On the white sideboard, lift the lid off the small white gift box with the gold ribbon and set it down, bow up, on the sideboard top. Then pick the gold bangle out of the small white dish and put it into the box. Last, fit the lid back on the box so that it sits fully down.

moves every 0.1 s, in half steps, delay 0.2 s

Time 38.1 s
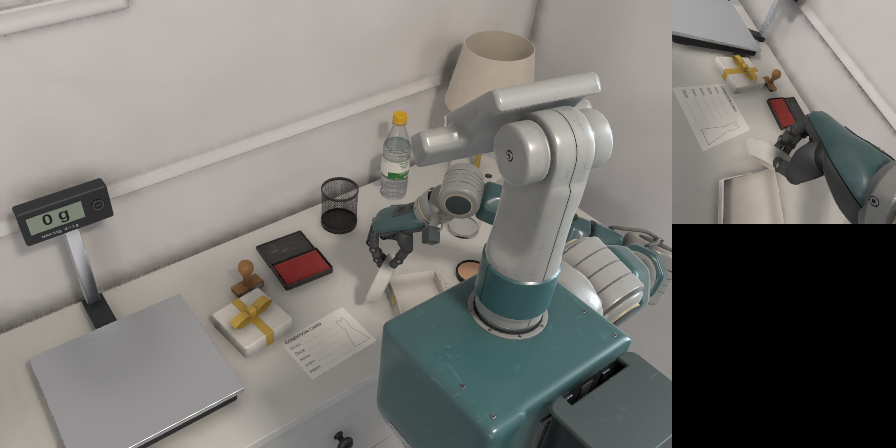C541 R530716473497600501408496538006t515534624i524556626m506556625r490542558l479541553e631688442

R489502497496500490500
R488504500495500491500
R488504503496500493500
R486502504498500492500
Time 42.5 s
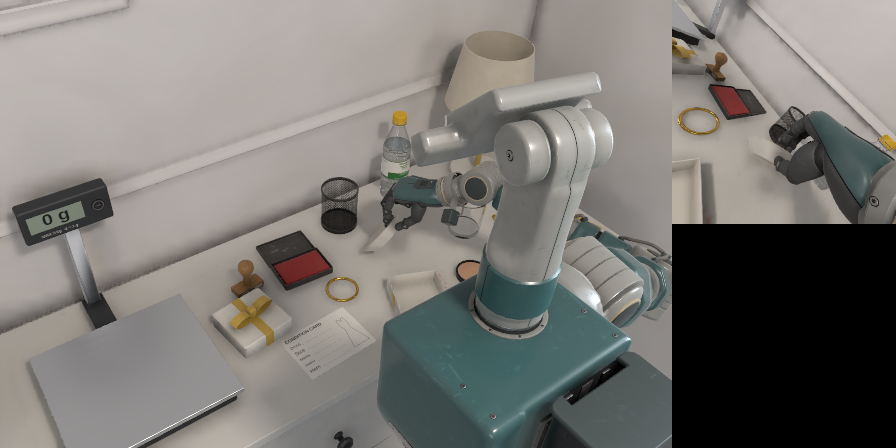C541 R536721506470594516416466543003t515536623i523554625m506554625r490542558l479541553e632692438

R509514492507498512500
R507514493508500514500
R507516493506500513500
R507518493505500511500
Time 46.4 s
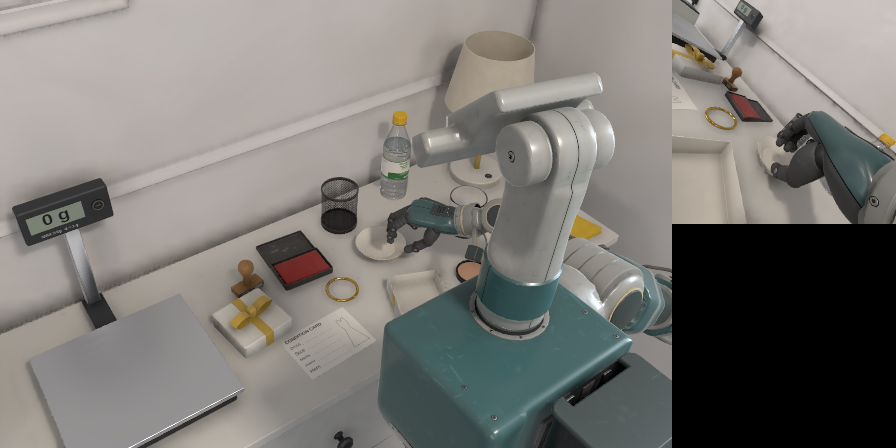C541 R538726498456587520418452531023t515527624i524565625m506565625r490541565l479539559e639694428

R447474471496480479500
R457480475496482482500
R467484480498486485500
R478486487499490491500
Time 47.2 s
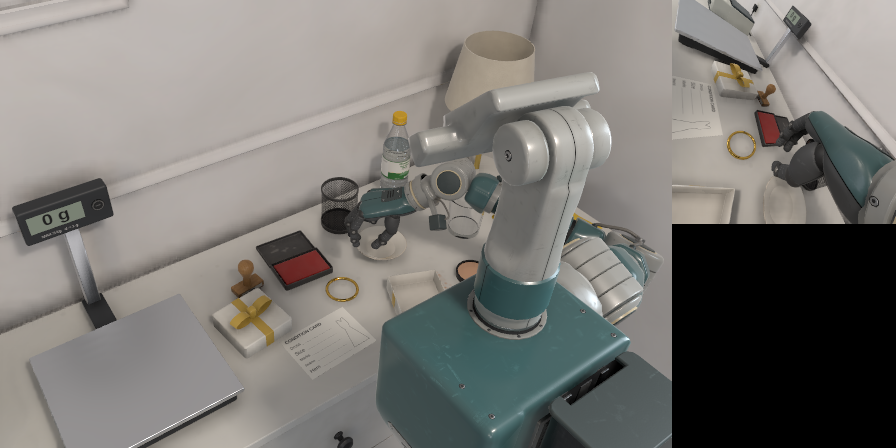C541 R521718490477597507403476510022t515528624i524565625m506565625r490540566l478539559e625691445

hold
Rt500496501i500506501m500497498
Rt500484503i498519503m499485486
Rt500471501i496530501m499478467
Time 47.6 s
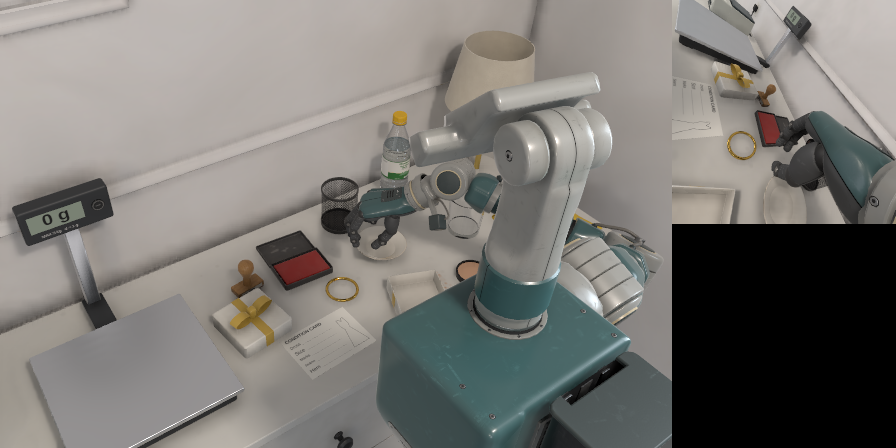C541 R521718489477597507403476510022t515528624i524565625m506565625r490540566l478539559e625691445

Rt500466498i493532497m500483461
Rt500475496i494521495m501494469
hold
Ri498503499m501500494
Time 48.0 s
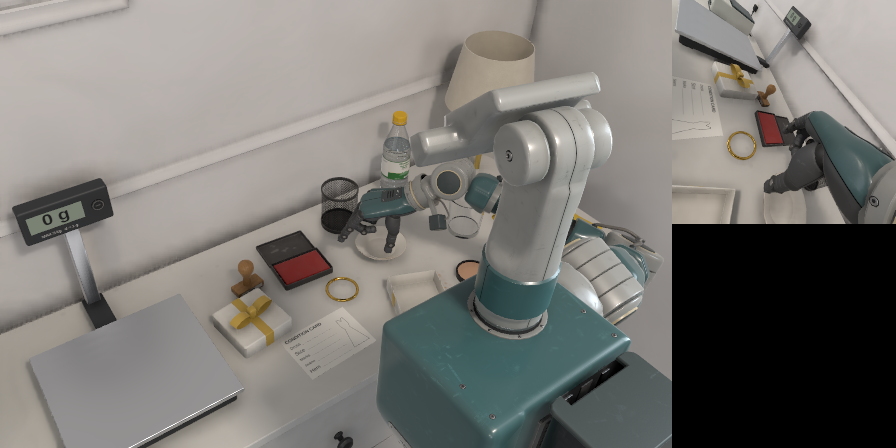C541 R521718489477597507403476510060t515496625i518600626m505542587r490540566l478539559e625691445

Rm500501496
hold
R498500497t500510501i499493501
R491502494501498497500t501515501i500488501
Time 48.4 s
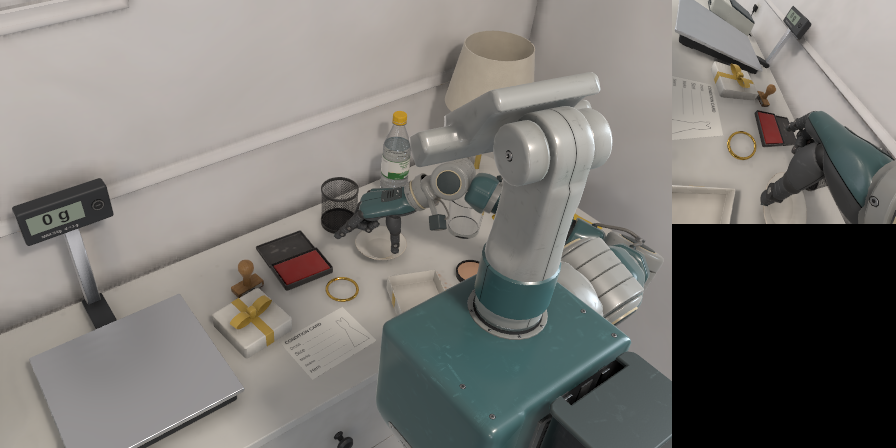C541 R521718489477597507403476510071t515488623i515604624m506543576r490540566l478539559e625691445

R488504491500496496500t500515499i500488501
R487504489499494494500t500512493i500493498
R484506489499492494500t500512485i500492490
R480506486500492493500t501510485i501489483
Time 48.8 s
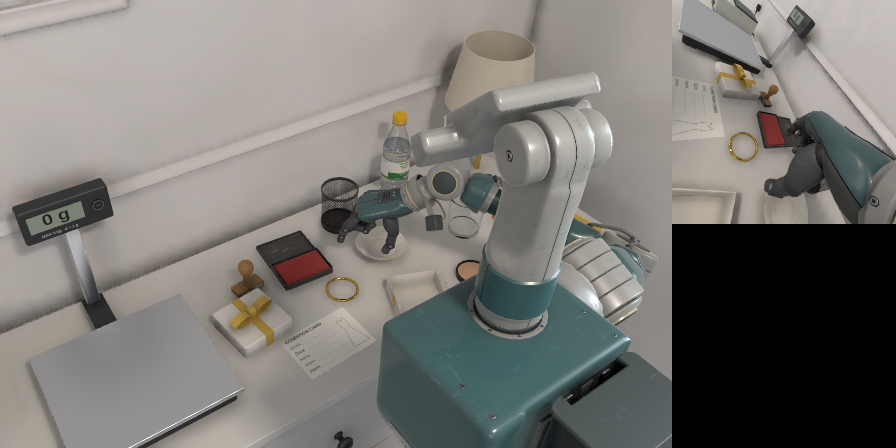C541 R519719489479597506403478508048t515504623i515591626m506544575r490540566l478539559e623691446

R479508485499492491500t501509489i501490484
R478508483499492491500t501511495i501491491
R476510484499490491500t501510498i501490497
R475510482498490489500t501511500i501489500
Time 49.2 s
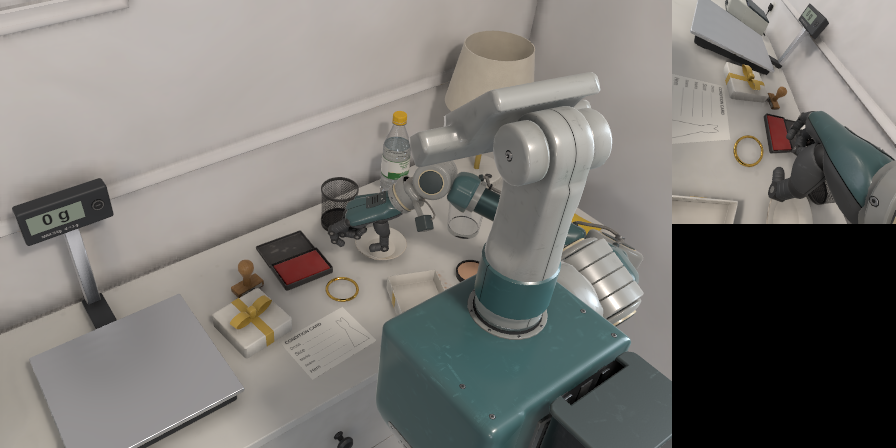C541 R515720486484599504401484502028t516517607i516577609m506544575r490540566l478539559e618692449

R475508482498490489500t501507500i501490500
R475510482498490489500i501495500
R476512484498490489500t500503500i500496500
R477512486499490491500t499495499i500498499m500500499r500500499
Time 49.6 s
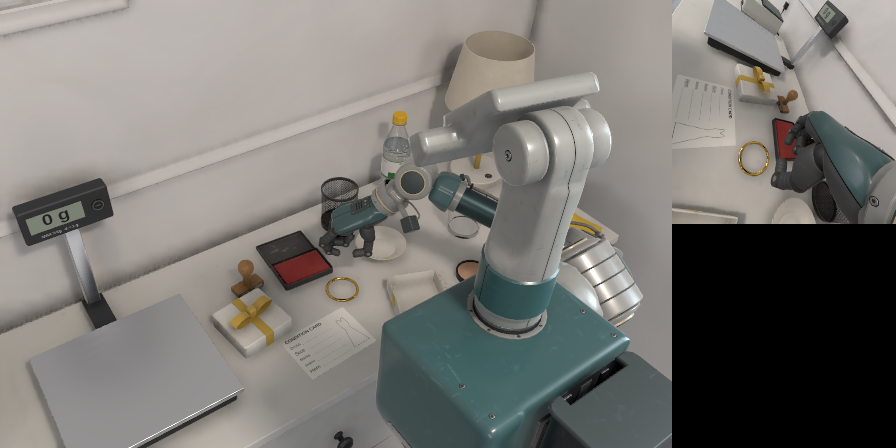C541 R510723483491600502400491495010t517529607i517565608m506544574r490540566l478539559e611694451

R478514487499490491500t500496500i500499500m501500500r500501500
R480518486499490491500t500501500m501500500
R481522488t500502499i500498499m500500499r500500499l500500499
R484528489499498498500t500501500i500499500m499500500r500499500l501500500
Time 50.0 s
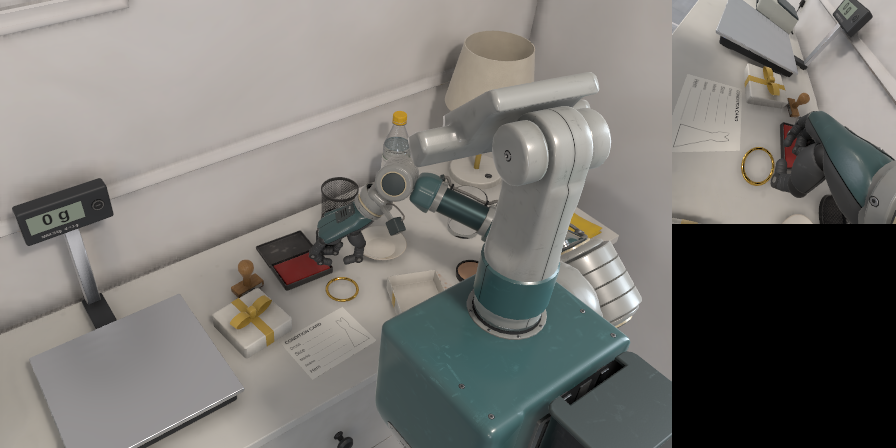C541 R506726480498600500401499487011t517527606i518563608m507543574r490540566l478539559e604695454

R488530491t500501500
R491530494t500503499i500498499m500500499r500500499l500501499
R493528497t500501500i500499500m500500501r500501500l500501500
R493524497t500501500i500501500l500500501
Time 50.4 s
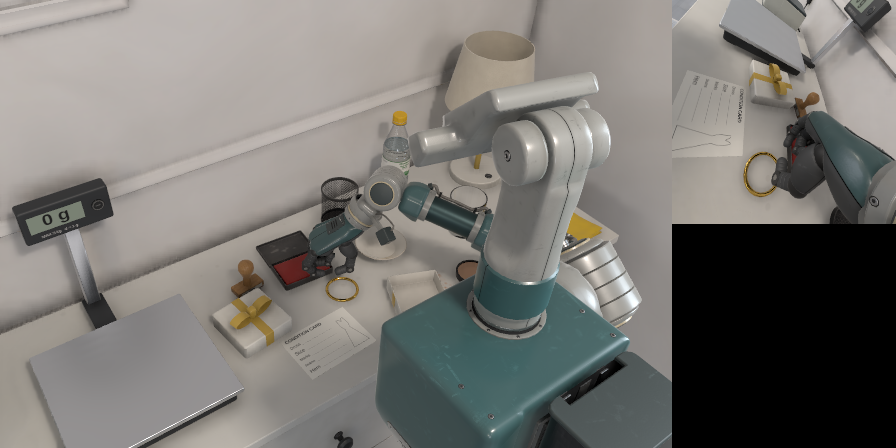C541 R503732479500600500401500485008t517530606i518562608m506543574r490540566l479539559e600697453

R495520496t500500501r500500501
R496516498
R496512498
R496510498
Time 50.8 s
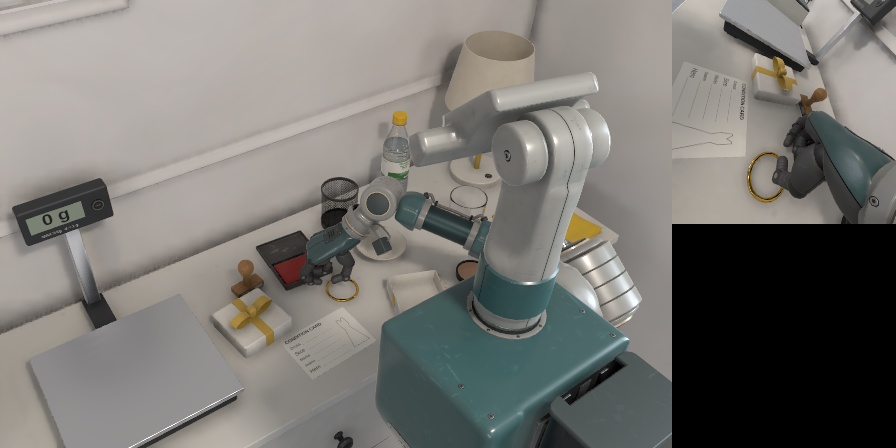C541 R502738479500600500401500486007t517531606i518563607m506543574r490540566l479539560e599699452

R498508497
hold
hold
hold
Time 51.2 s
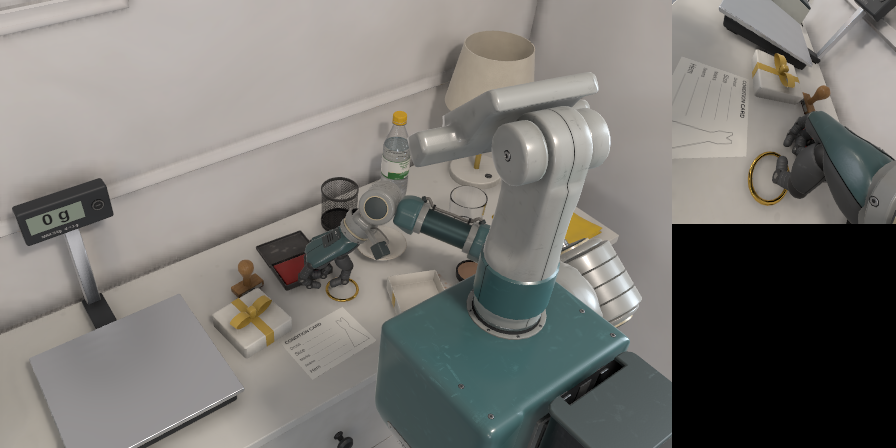C541 R501740479500600500401500486007t517531606i518563607m506543574r490540566l479539560e598699451

R501500497
R502504496
R505508497
R503510498
R501510497
R500510496
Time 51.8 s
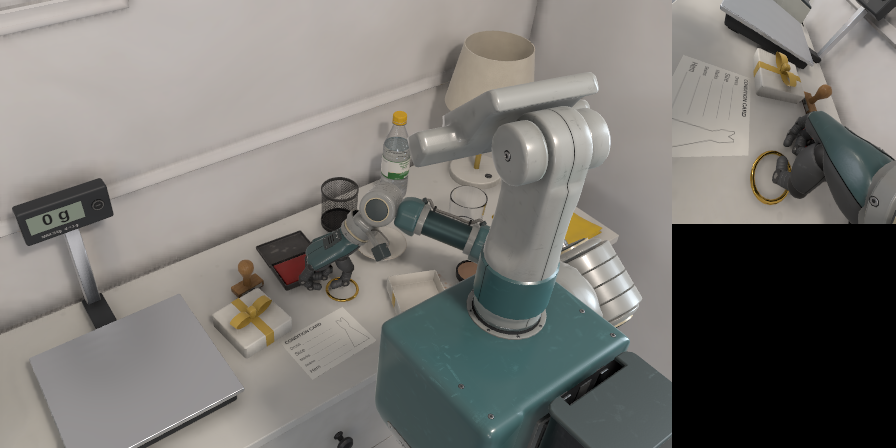C541 R502741478500600500401500486007t517531606i518563607m506543574r490540566l479539560e599700451

R501510497
R499510498
R499510498
R501498497
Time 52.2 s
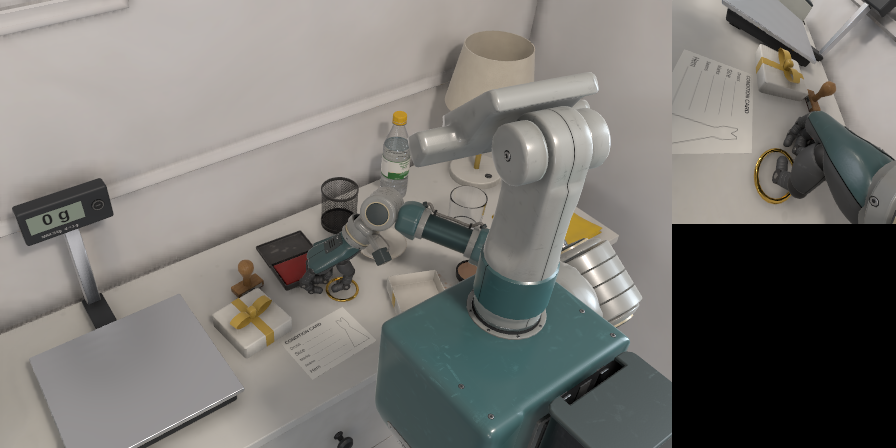C541 R502743479500600500401500486007t517531606i518563607m506543574r490540566l479539560e599701450

Ri499500501
hold
Ri500500501
hold
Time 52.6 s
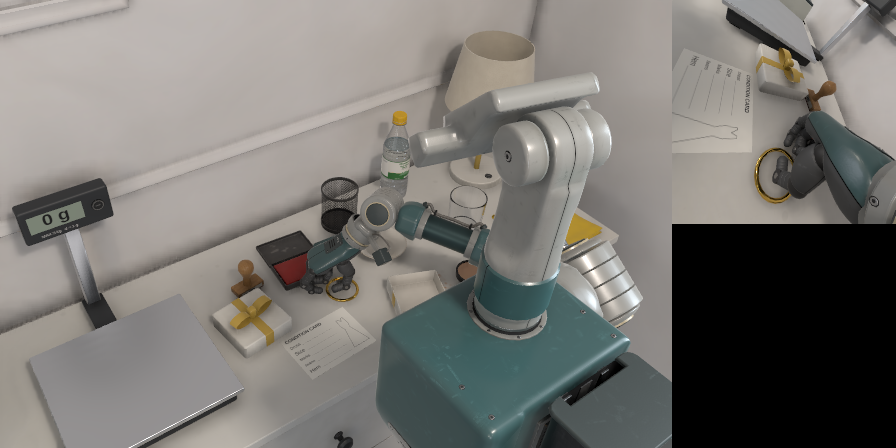C541 R502743479500600500401500486006t517531606i518563607m506543574r490540566l479539560e599701450

hold
Rt500505500i500495500
hold
Ri500495500
Ri500495500
Rt500501500i500495500
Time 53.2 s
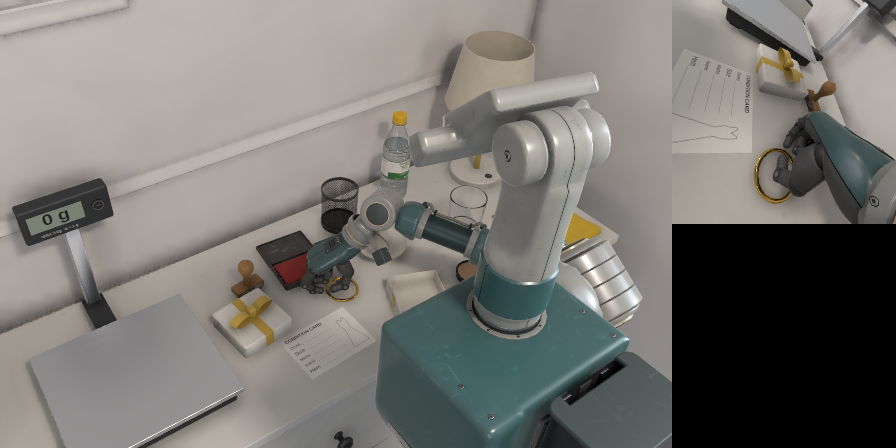C541 R502743479500600500401500486002t517535606i518560608m506543574r490540566l479539560e599700450

Rt500501500i500495500
Rt500502500i500495500
Rt500503500
Rt500500499i500499499l500500499
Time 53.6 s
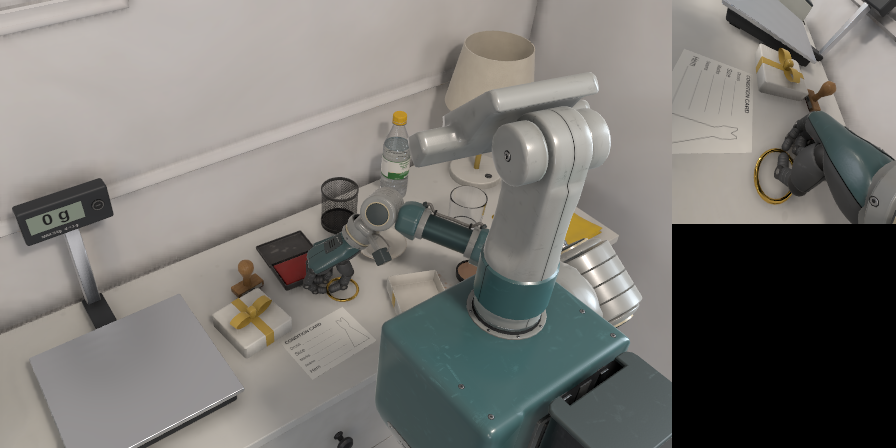C541 R502743479500600500401500486000t517537607i519554608m506543574r490540566l479539560e599700450

Rt501502497i501497497m500500497r500500497l500500498
Rl501500497
Rt501504498i501496498m500500497r500500497
R498500497m500500497r500500497l501501497
Rt500504499m500500497r500500497
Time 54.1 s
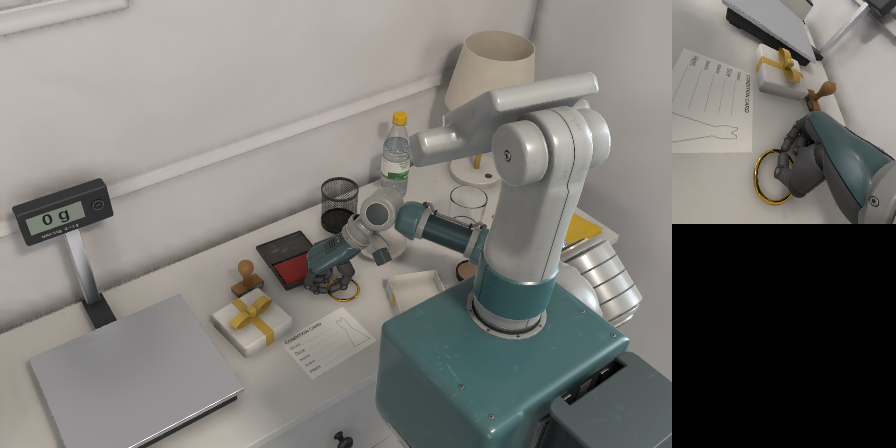C541 R502743479500600500401500486000t518537606i519553607m506543572r490540564l479539557e599700450

Rm500500497r500500497l500500498
Rm500500497r500500497l500500498
hold
R501496497m500500497r500501498l500501498
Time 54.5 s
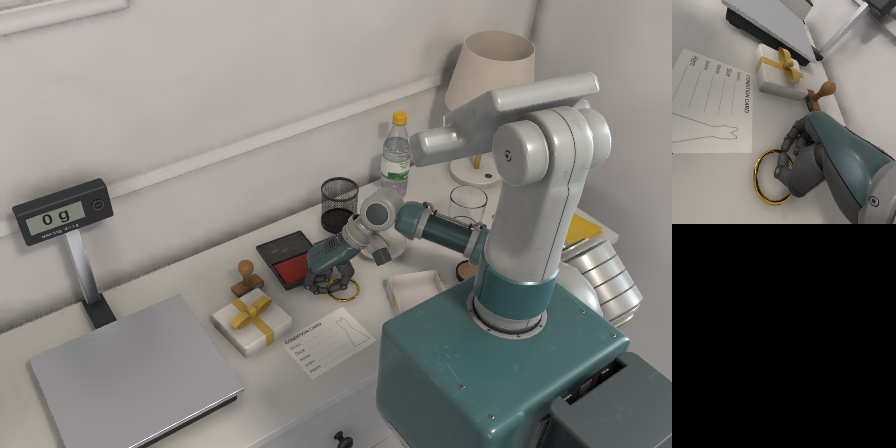C541 R502743479500600500401500486000t518537606i519553608m506543568r490540560l479540555e599701450

R501488497
R502482499
R502480499m500501499r499502499l500501499
R503478498
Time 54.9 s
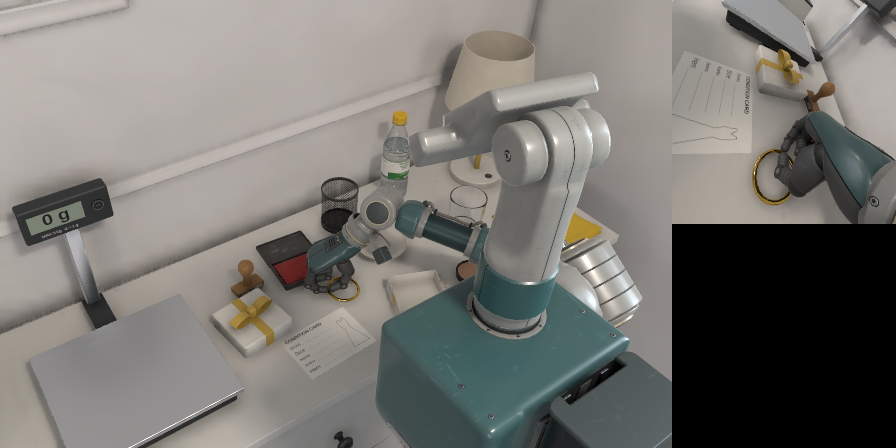C541 R502742478500600500401500486000t518537606i519553608m506543565r490541558l479540552e599700451

R503478498
R506478499
R512474500
R516468500
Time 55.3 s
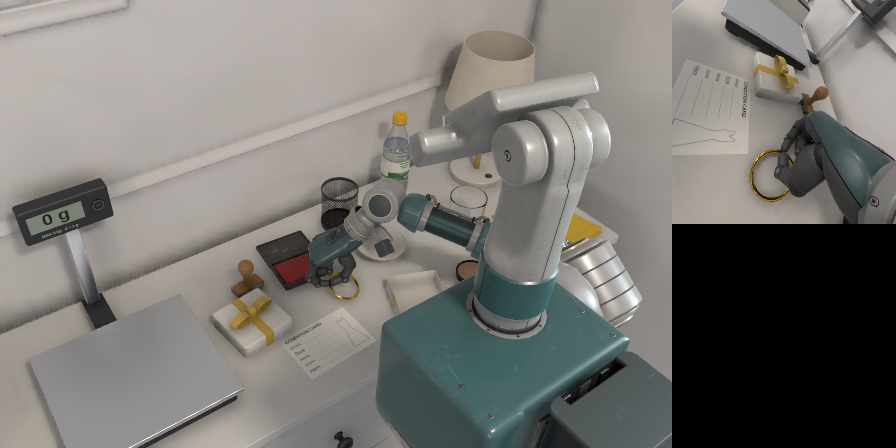C541 R503738479500600500401500486000t518537606i519553608m506544564r490542557l478541552e600699452

R516466500
R519462500
R516454500
R521450499
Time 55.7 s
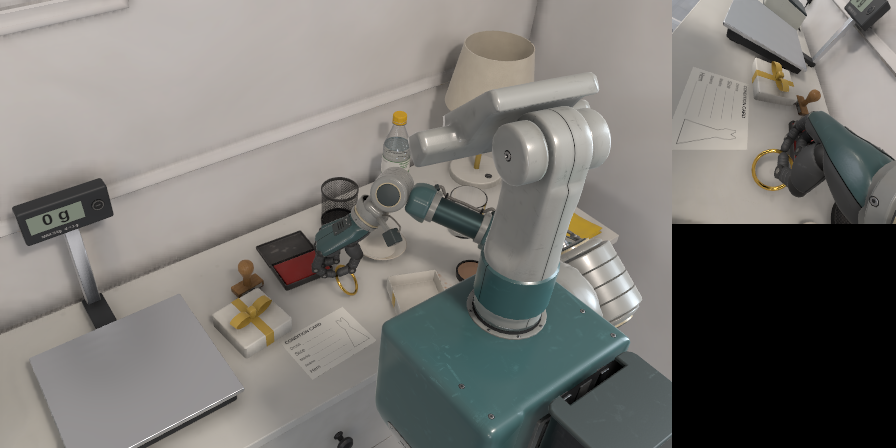C541 R506731479500600500401500486000t518537606i519553608m506544564r490542557l478541552e603696453

R528450497
R536456494500508500500
R540470492501518502500
R543484490501526502500
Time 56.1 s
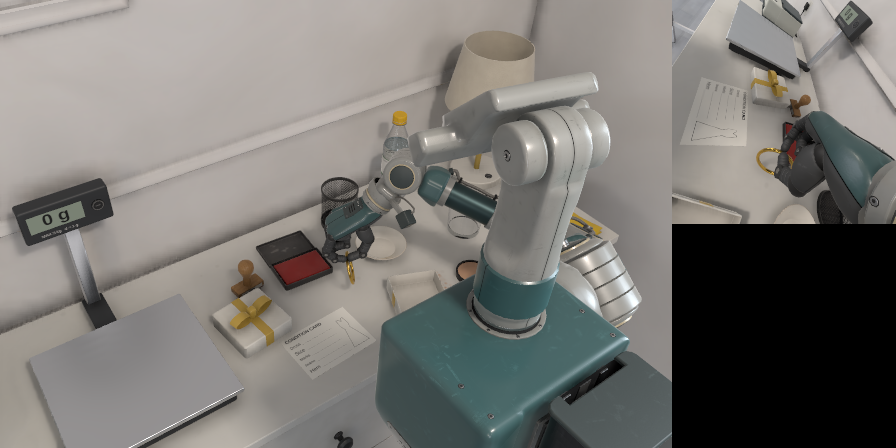C541 R512721479500600500401500486000t518537606i519553608m506544564r490542557l478541552e607692454

R548490487502530503500
R552490485500530504500
R554492486500528504500
R554494488501528502500
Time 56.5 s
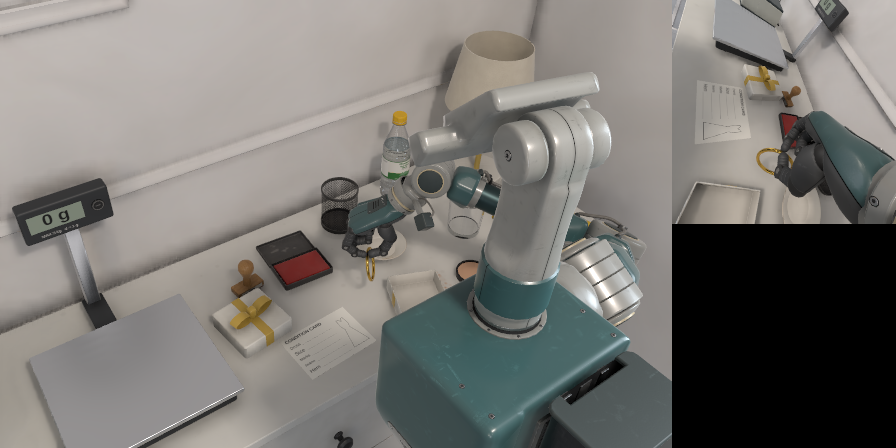C541 R522717477498600501400497506000t518537606i519553608m506544564r490542557l478541552e619689451

R551494488501528502500
R550494486502530503500
R554496486502530503500
R555498487500528504500
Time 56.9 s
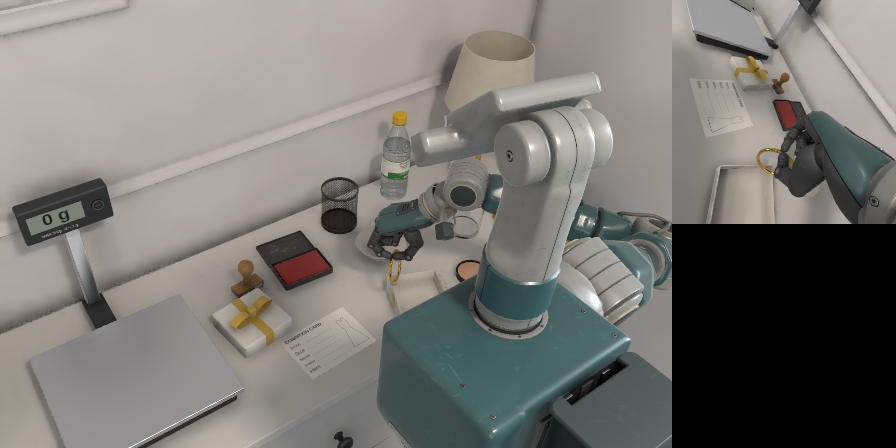C541 R533716475495600502404495527000t518537606i519553608m506544564r490542557l478541552e634681444

R552500489502526503500
R538502486501520502500
R523502484499514503500e520458483
R518500491498512501500e517514471
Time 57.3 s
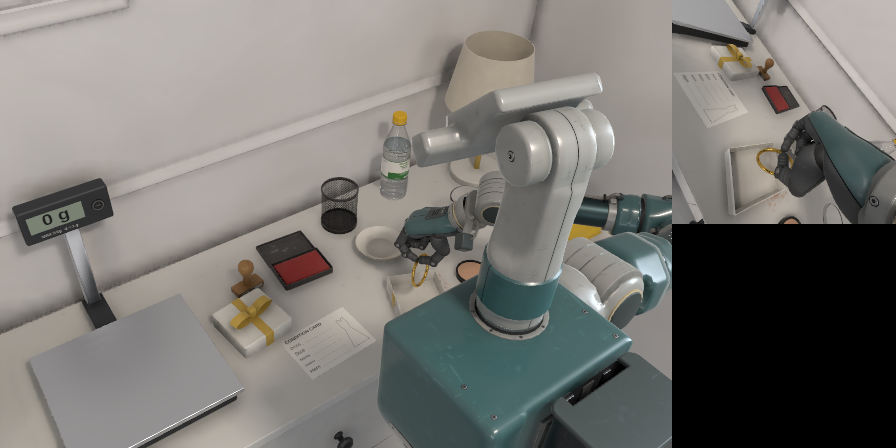C541 R545716473493600505412492547000t518537606i519553608m506544564r490542557l478541552e648664438

R515502498e511522477
Re505510490
R499500498502500499500
hold
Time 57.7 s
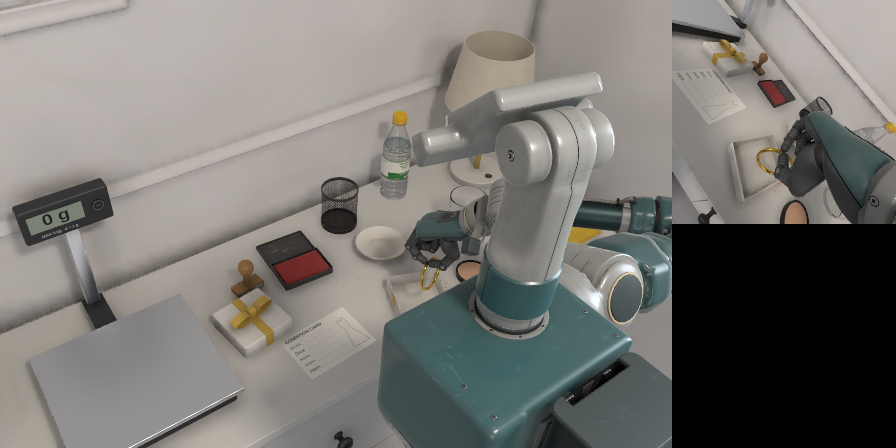C541 R549716472493600504415491552000t518537606i519553608m506544564r490542557l478541552e651660434

hold
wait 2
R495500496
hold
hold
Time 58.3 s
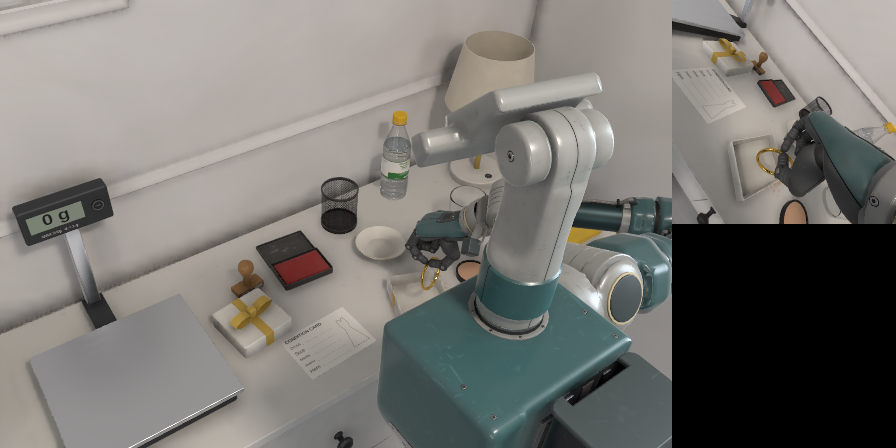C541 R549716472493600505415491552000t518537606i519553608m506544564r490542557l478541552e652661434

hold
R498514497500504500500
R496530498500506500500
R497540499
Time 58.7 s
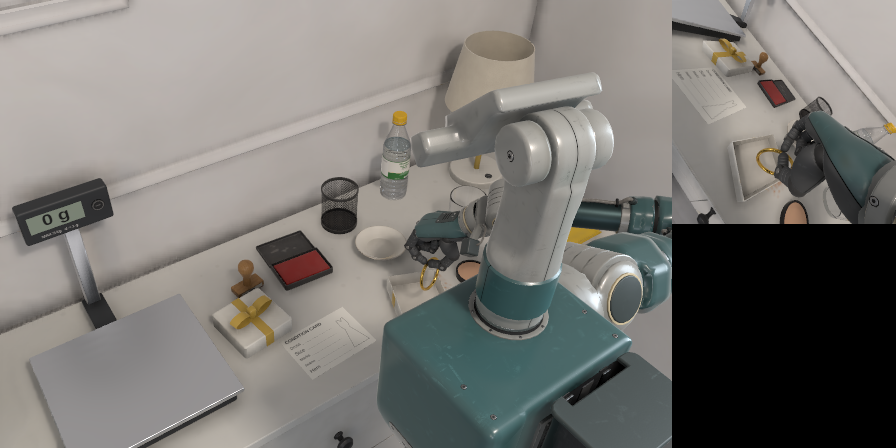C541 R549716472493600505415491552000t518537606i519553608m506544564r490542557l478541552e651661434

R497542499
R494536501
R487526506
R482518509501500502500
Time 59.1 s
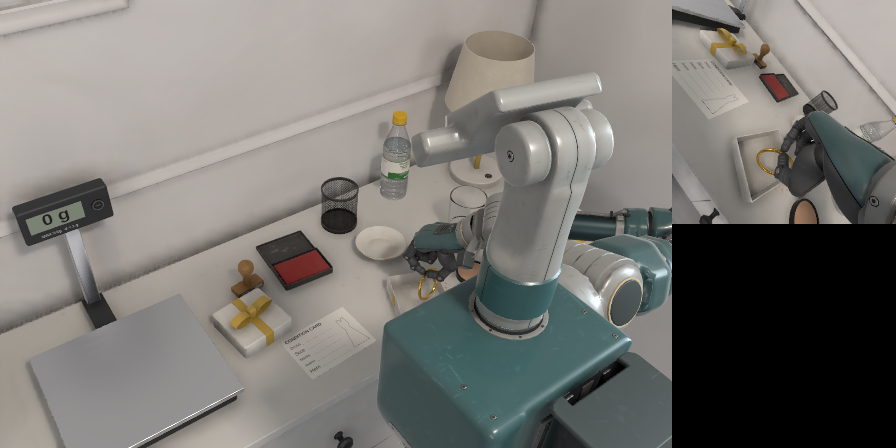C541 R548724472493600505417492555000t518537606i519553608m506544564r490542557l478541552e650666433

R480516510503500505500
R484522508503500505500
R485526507506500506500
R489524505506500506500
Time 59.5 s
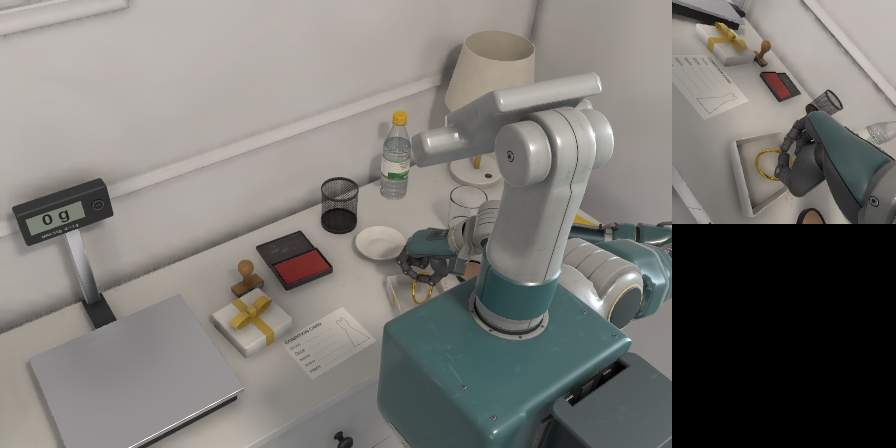C541 R545729474491599506417490554000t518537606i519553608m506544564r490542557l478541552e648674433

R492526502503500505500
R496526500503500505500
R499528498
R500528496
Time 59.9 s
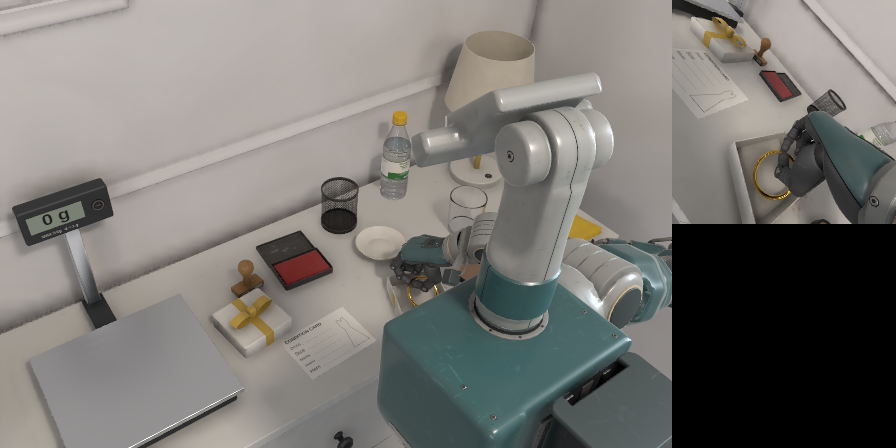C541 R542734476487599509417485554000t517537606i519553608m506544564r490542557l478541552e646681430

R500526496
R499514498
hold
hold
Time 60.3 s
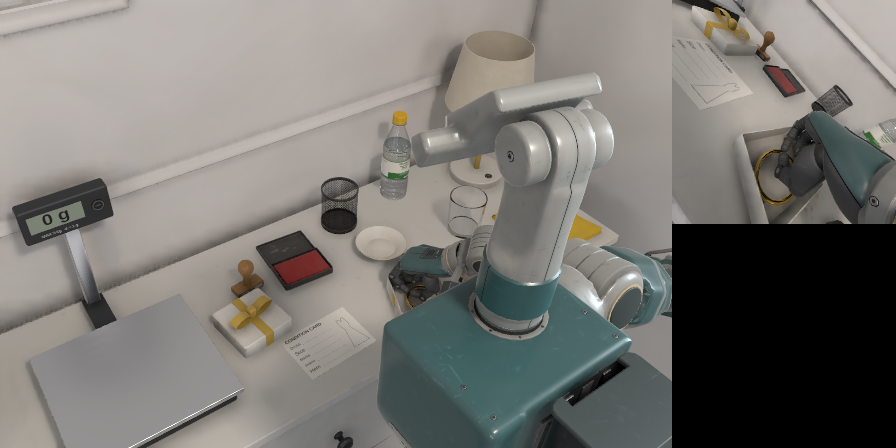C541 R542741476486599509417483554000t517537606i519553608m506544564r490542557l478541552e645685428

hold
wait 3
R501498497
hold
R499498498
